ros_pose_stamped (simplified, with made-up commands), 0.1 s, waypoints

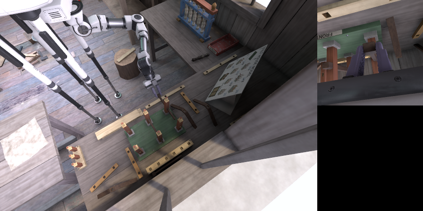R 626 -441 111, 22 -61 -76, 94 34 0, 22. Base. Camera 586 -932 956, 3 43 -90, 98 -19 -6
pose: {position: {x: 0.6264, y: -0.4412, z: 0.1110}, orientation: {x: 0.537, y: 0.769, z: -0.201, w: 0.284}}
gripper: {position: 0.0218}
base: {forward: 0.0000, left: 0.0000, turn_left: 0.000}

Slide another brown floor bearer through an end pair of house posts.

pose: {position: {x: 0.6342, y: -0.4611, z: 0.1121}, orientation: {x: 0.536, y: 0.770, z: -0.197, w: 0.285}}
gripper: {position: 0.0198}
base: {forward: 0.0002, left: -0.0004, turn_left: 0.000}
